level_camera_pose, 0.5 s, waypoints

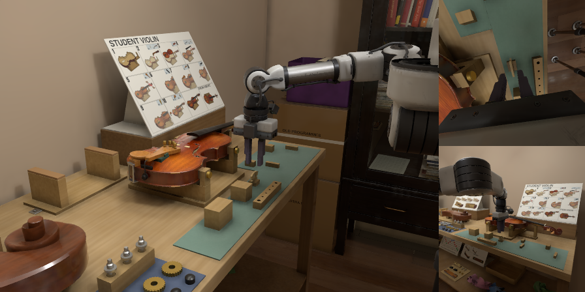R 98 401 1040, 0 100 0, 88 0 -47, 24. Base. Camera 464, 0 33 95, 100 0 0
R524600510500600500588500453024 B500500500

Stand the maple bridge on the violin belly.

R525609510500600500588500452024
